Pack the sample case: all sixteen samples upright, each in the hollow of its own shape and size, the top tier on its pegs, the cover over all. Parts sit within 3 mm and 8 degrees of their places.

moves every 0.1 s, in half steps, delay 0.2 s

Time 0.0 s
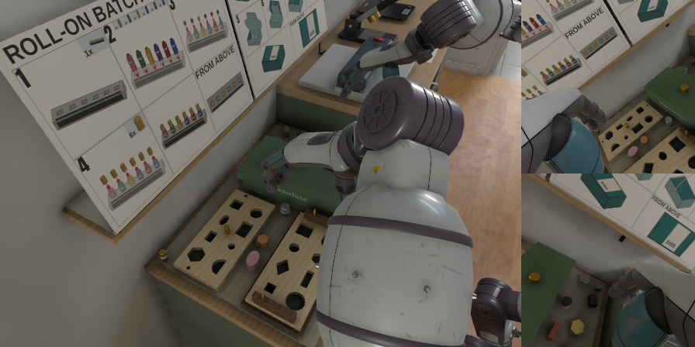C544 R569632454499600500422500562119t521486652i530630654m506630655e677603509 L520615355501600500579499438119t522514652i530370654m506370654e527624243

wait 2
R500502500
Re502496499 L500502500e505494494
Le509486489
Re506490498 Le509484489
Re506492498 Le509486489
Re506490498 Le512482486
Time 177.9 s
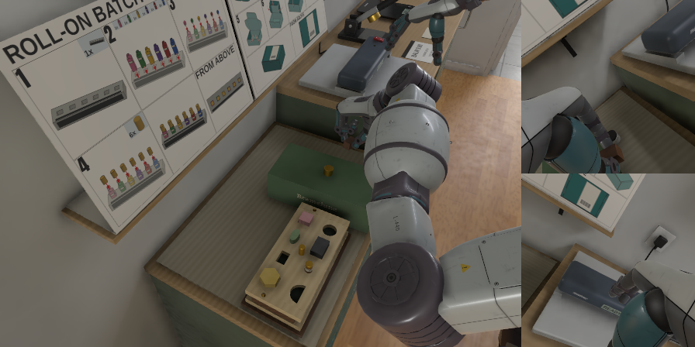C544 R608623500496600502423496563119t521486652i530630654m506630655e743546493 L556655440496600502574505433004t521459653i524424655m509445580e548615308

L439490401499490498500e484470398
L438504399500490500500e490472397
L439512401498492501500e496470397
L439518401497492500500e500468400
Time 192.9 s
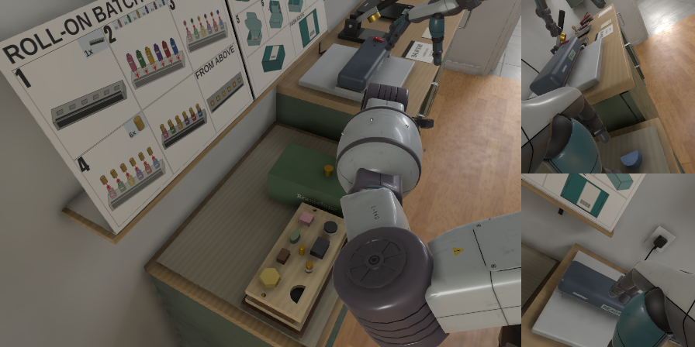C544 R608623500497600502423496563119t521486652i530630654m506630655e743546493 L575666444500600502475502403026t521474653i522410654m509446593e539602307

L500532500
hold
L499502498502500499500
hold
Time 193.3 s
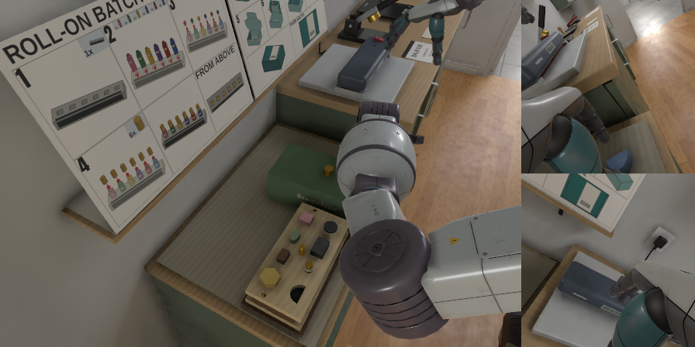C544 R607623500497600503423496563119t521486652i530630654m506630655e743546493 L577679447499600502469502405026t521474653i522410654m509446593e542606312

hold
L499510498t500498500
L500522497t500495500i500503500
L500530497498502501500
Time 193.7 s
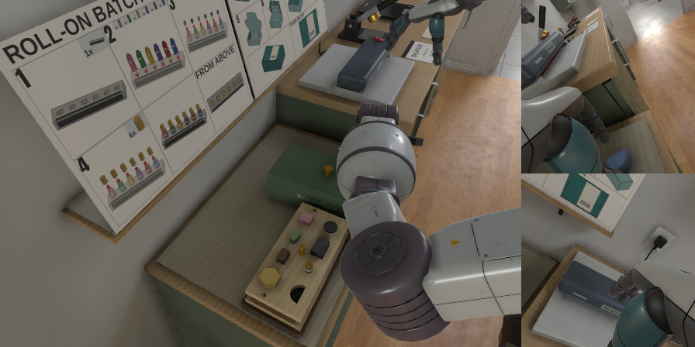C544 R608623500497600502423496563119t521486652i530630654m506630655e743546493 L577679447500600503469503405026t521474653i522410654m509446593e542607311

L499526498t500496500i500503500
L500520500t500496500i500503500
L502514499i500503500
Lt500496500i501503500
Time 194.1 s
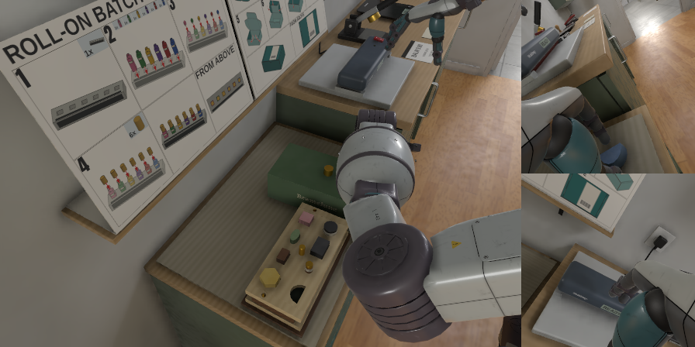C544 R608623500497600503423496563119t521486652i530630654m506630655e743546493 L576684446499600502468502405020t522469653i522413654m509446593e543608312

L500502500t500496500i501503500
Li500503500
Lt500497500i500503500
Lt500496500i500503500
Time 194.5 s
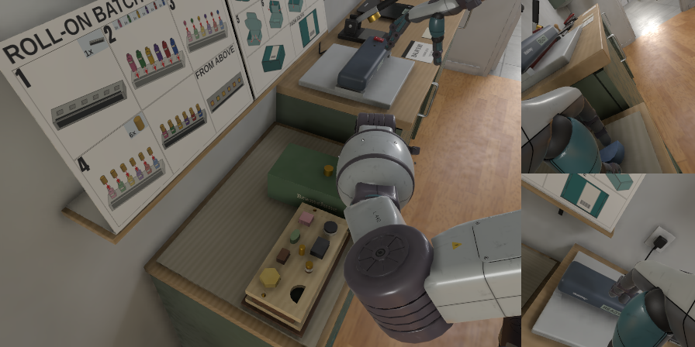C544 R608622500497600503423496563119t521486652i530630654m506630655e743546493 L577685446499600502468502405013t522465653i523416654m509446593e544609312

Li500503500
Lt499496500i500503500
Lt499500500i500499500
Lt500497499i500503499m500500499
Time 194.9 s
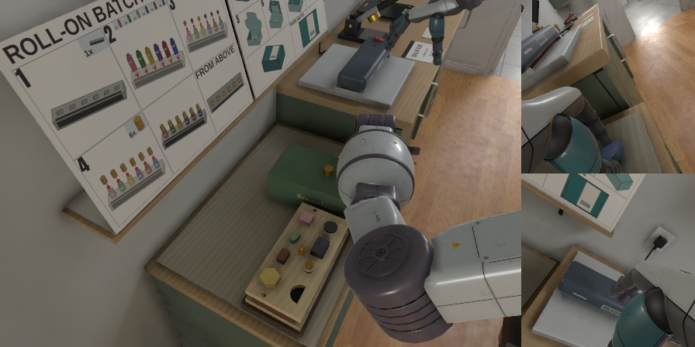C544 R608623500497600503423496563119t521486652i530630654m506630655e743546493 L577686446499600502468502405008t522461653i523419654m509446593e544609312

Lt501493498i501506498m500500496
Lt501492497i501508498
Lm500500496
Lt501493498m500500496
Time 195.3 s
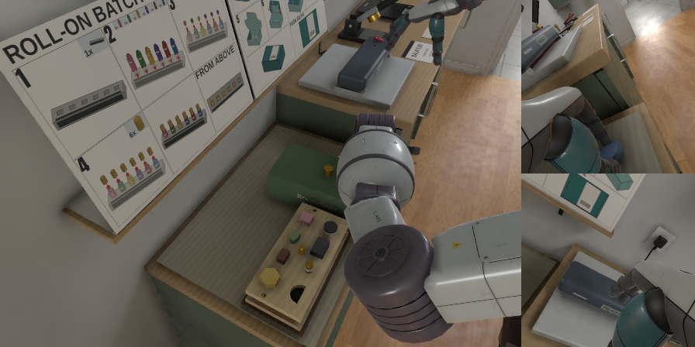C544 R608623500497600503423496563119t521486652i530630654m506630655e743546493 L577686446499600502468502405007t521460653i523420654m509446592e544609312

Lm500500496
Lm500500496
L500492500
L499478498m500500496
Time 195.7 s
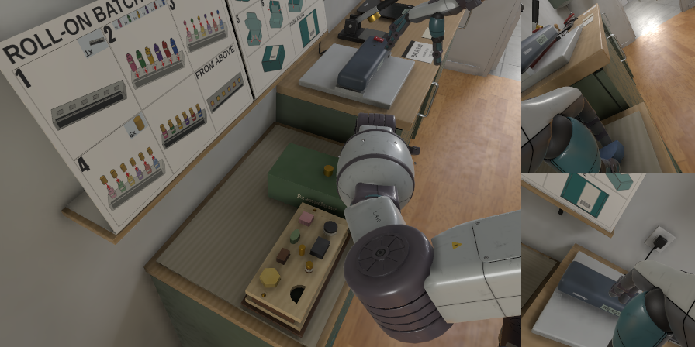C544 R608623500497600503423496563119t521486652i530630654m506630655e743546493 L577686446499600502468502405006t522459652i523420654m509446586e544609312

L498454497502502499500
L494432492500504497500m500500496
L486410480499510498500
L477400465500518500500m500499498e456436472
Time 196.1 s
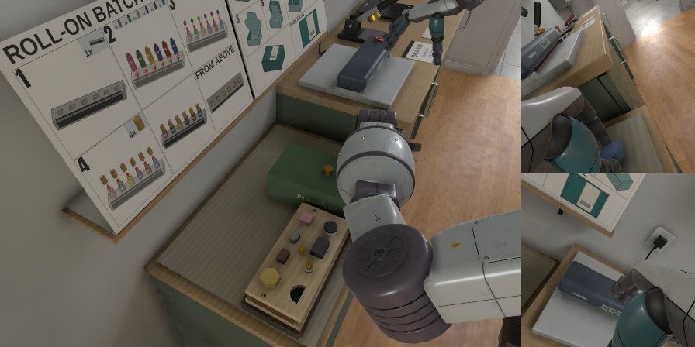C544 R607623500497600502423496563119t521486652i530630654m506630655e743546493 L577681446500600503467502406006t522459652i523420654m509446582e543607311

L467404447500526500500
L459416431499532498500
L449432418499540498500
L443446410497544500500
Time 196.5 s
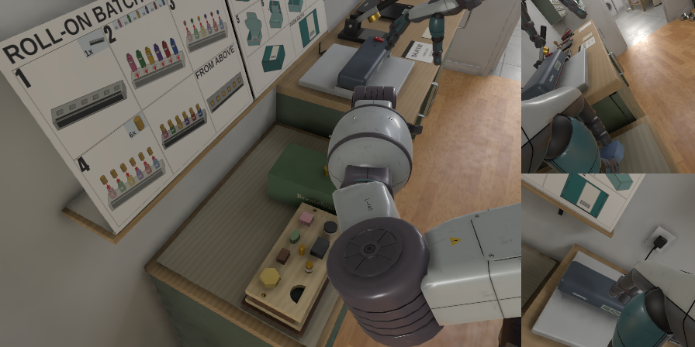C544 R608623500496600502423496563119t521486652i530630654m506630655e743546493 L573663439500600503457503410006t522459652i523420654m509445579e535596305

L442462404496548498500
L440476402496550498500
L436488400498552497500
L438498399497552500500e496478456
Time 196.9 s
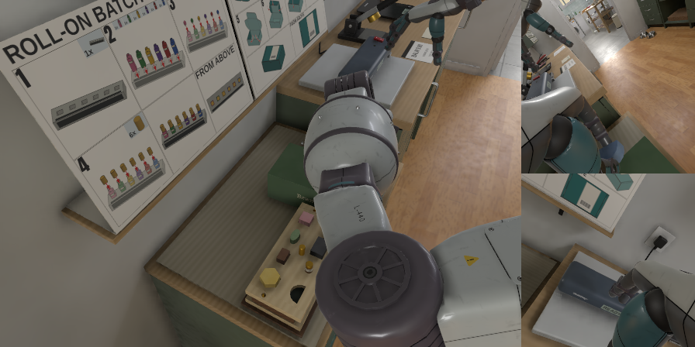C544 R607623500496600502423496563119t521486652i530630654m506630655e743546493 L562651422501600502433502426006t522459652i523420654m509445579e530586292

L437506398497550500500e496478463
L438512399497550500500e497482468
L438518399496550498500e499486474
L438520399496552498500e499486478
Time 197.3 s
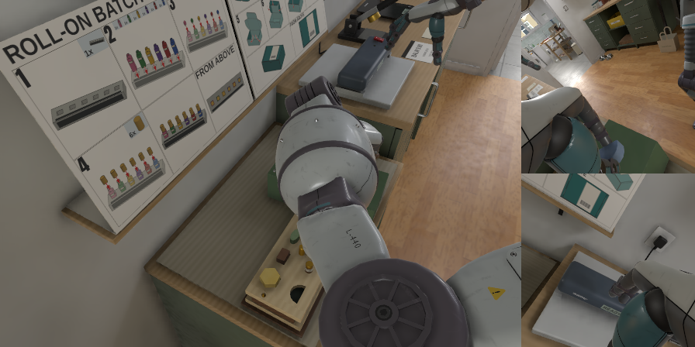C544 R607622500496600503423496563119t521486652i530630654m506630655e743546493 L550649402502600502411503454006t522459652i523420654m509445579e529582281

L436518400496552501500e499484478
L438516399496550501500e498484480
L438514399496548501500e498482477
L437508398497548500500e499480474
